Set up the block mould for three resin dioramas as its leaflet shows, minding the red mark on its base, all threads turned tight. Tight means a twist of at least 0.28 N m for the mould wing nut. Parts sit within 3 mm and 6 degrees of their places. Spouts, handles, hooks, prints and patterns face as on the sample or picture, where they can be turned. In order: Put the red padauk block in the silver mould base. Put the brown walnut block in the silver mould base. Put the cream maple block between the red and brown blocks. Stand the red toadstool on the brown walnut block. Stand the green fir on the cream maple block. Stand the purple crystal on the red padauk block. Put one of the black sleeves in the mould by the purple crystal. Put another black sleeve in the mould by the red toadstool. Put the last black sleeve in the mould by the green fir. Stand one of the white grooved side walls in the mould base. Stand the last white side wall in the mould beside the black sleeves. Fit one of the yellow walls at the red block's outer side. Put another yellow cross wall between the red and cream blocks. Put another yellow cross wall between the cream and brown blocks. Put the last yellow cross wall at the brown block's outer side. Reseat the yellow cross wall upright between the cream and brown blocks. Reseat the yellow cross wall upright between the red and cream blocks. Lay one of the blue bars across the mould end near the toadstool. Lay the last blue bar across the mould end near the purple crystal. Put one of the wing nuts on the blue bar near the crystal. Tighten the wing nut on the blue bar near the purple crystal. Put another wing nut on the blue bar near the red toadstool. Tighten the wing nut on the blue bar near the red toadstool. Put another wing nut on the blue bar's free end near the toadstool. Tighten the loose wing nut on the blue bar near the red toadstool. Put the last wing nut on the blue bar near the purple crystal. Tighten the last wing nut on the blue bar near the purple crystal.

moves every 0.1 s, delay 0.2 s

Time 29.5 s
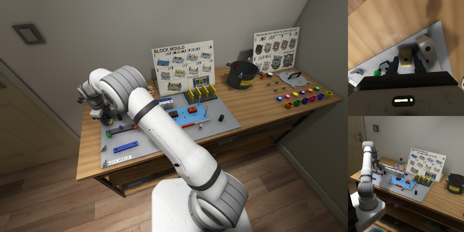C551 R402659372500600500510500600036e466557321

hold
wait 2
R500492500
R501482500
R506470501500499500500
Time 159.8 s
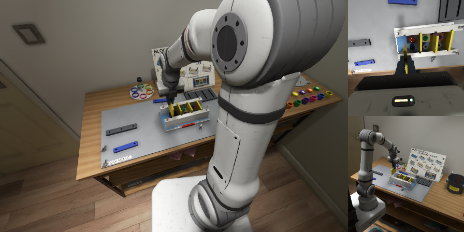C551 R494620371497599510596500530007e523514291

hold
hold
hold
hold
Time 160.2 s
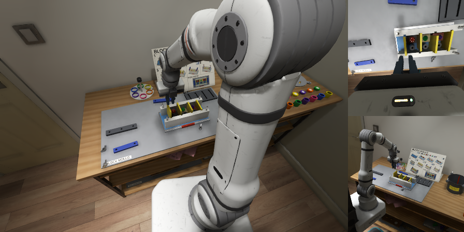C551 R494620371497599510596500530014e523514291

hold
R501502501498500499507
R502504503495500498500
R504507507491500497500
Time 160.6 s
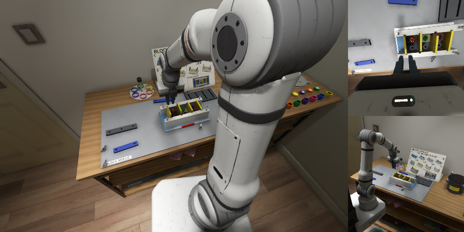C551 R494620371497600509596500530014e523514292

R506509508488500496500
R507510509486500496500
R507510509486500496500
R507509509486500496500
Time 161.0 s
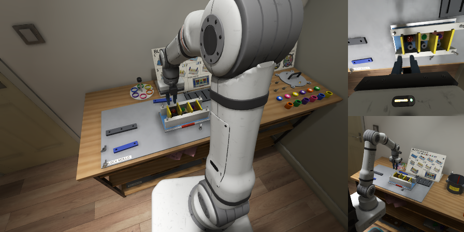C551 R496624374502600493596500530021e520518303

R506509509486500496500
R506509509486500495500
R507509509486500495500
R507509509486500496500
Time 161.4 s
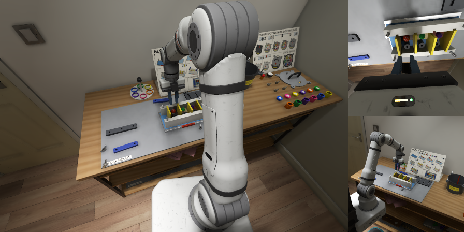C551 R499628378508596472596500529021e517525317

R507509509487500496500
R506508509487500495500
R506508509486500495500
R507508509486500496500
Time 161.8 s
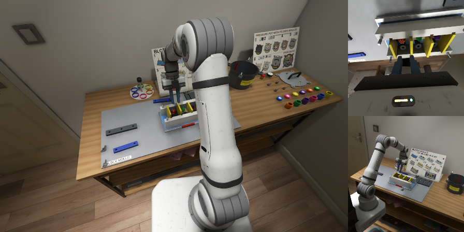C551 R502631381513589456596500529021e516532327

R507508509487500496500
R505505507490500497500
R503504505493500498500
R501502502496500499500
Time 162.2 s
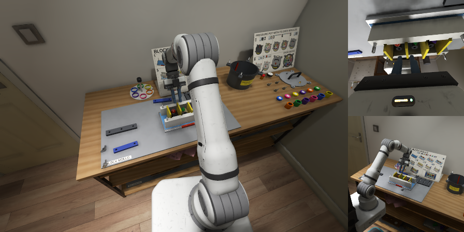C551 R504634385519577439596500529021e514546342

hold
hold
hold
hold
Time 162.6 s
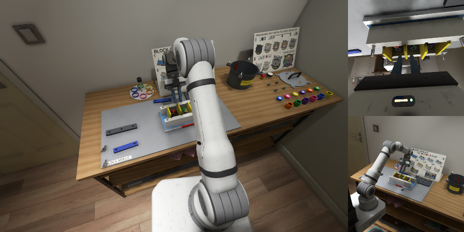C551 R505635386519574436596500529021e514549344

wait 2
R501503499
R501507498500499500500
R501511498
R500514499
R500513500
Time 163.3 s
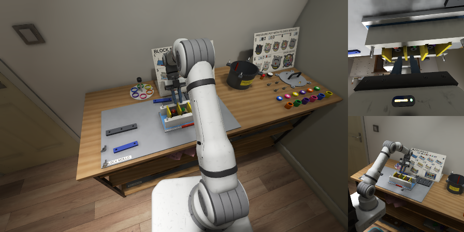C551 R505637386520574436595500530021e514549344

R500511500
R500506500
hold
R500500500
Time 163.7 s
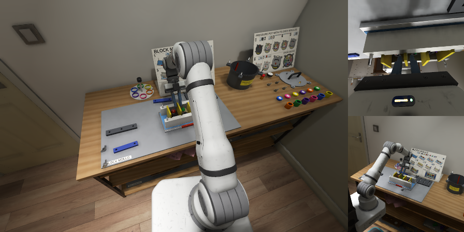C551 R505642386520574436595500530021e513552346

R500500500500500500479
hold
hold
hold
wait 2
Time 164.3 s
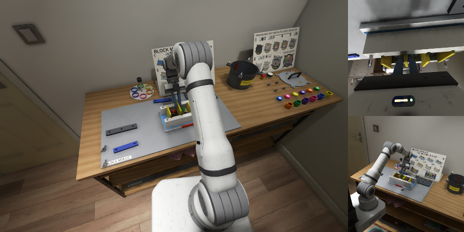C551 R505642386520574436595500530008e513552346

hold
hold
R500492499
R500484499
R500476499
